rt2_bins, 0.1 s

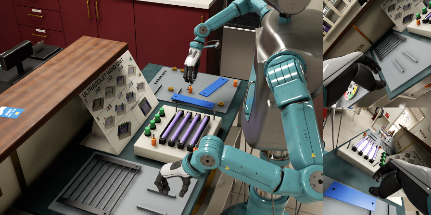R 377 -325 154, 0 0 -100, 42 91 0, 25, tips 15 27 124, 24 67 126, 6 67 125. L 349 441 203, 0 0 -100, -98 18 0, 30, tips 15 -24 124, 23 -69 125, 7 -70 125. Base. Camera 227 1266 1070, 15 -81 -56, -99 -17 -2

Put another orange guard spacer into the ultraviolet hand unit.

0 131 108 125 129 128 129 189 128 128 128 128 128 128 128 128 128 128 128 128 128 128 128 176 128 128 128 128 128 128 128 128 128 128 128 128
